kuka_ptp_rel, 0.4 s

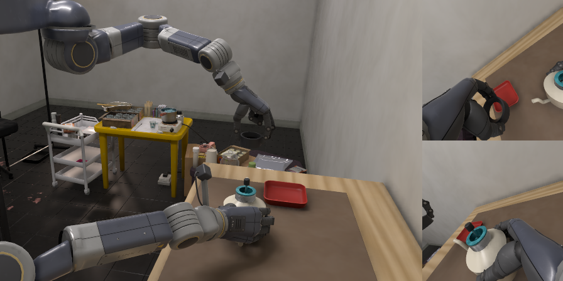R joints 30 42 -84 74 75 -14 40, 554 93 924, -4 91 -42, 100 4 0, 93, tips 15 -7 124, 21 102 125, 4 100 127, -13 98 123, -28 96 107. L joints 61 97 -95 98 69 -58 49, 550 275 1046, -1 0 -100, -100 -5 1, 50, tips 15 -12 124, 23 -77 125, 6 -77 125, -10 -43 56, -22 -42 51. Torso joints 629. Base. Camera 579 -669 1388, -14 92 -36, 99 16 5

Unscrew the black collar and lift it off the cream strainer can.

R: GRIP(77.9)
L: PTP_REL {A1 5.57, A2 -8.60, A3 1.56, A4 -9.21, A5 18.32, A6 6.43, A7 -46.70}
L: GRIP(35.1)
L: SET_thumb({thumb_x 0.5, thumb_y -1.5, thumb_z -0.6})
L: SET_middle({middle_x 0.1, middle_y 0.9, middle_z 0.0})
